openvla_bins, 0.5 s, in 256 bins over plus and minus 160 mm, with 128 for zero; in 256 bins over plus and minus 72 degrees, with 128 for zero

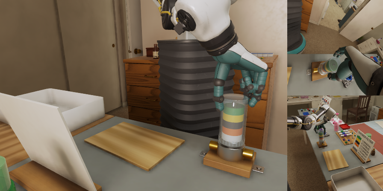R 203 16 465, 5 96 27, 94 -14 31, 64, tips 15 7 124, 24 86 125, 7 87 126, -10 41 66, -21 39 59. Camera 296, -5 -96 -27

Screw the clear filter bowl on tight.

128 127 128 128 129 128 135 128 133 128 128 121 128 128 123 127 128 128 128 128 128 128
